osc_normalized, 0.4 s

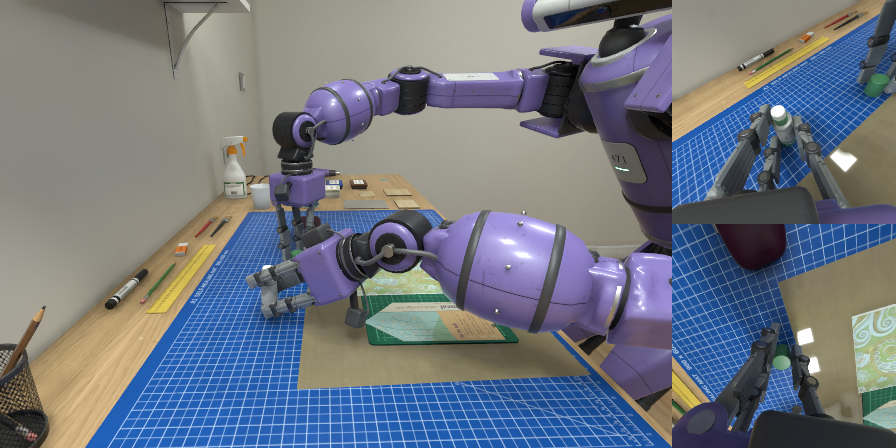R 740 -1 39, -1 0 -100, -87 50 1, 24. L 774 195 47, 75 -43 -50, -50 -87 0, 26. Camera 684 744 339, -3 -95 -31, -100 3 -1

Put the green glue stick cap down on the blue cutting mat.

[0.001, -0.002, -0.003, 0.000, 0.000, 0.000, 0.22, 0.000, 0.000, 0.000, 0.000, 0.000, 0.000, 0.11]
